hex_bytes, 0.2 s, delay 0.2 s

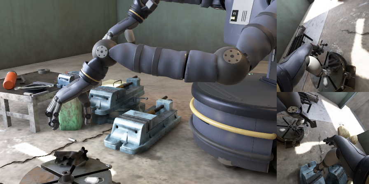R -62 159 931, 0 100 0, -98 0 -21, 96, tips 15 -12 123, 21 106 124, 4 106 125, -13 107 122, -28 104 102. L -188 309 732, 1 100 0, 99 -1 13, 70, tips 15 -4 124, 21 -90 126, 4 -90 125, -12 -90 122, -28 -92 108. Camera 553, 0 29 96, 100 0 0

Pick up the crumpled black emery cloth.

8008008008008008000008008008008008008008008008008008008008008008008107E68558067F980E45E800800800800800800800800800800800800800800800
